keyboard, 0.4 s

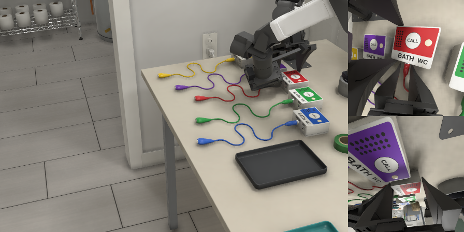R 346 681 1331, 12 88 -46, 96 0 26, 75. L 305 692 1286, 17 84 52, 22 48 -85, 24. Camera 716, -2 53 85, 100 3 0

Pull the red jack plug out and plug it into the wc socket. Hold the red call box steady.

R> f2 s2 x15 L> d1 f5 w2 x13
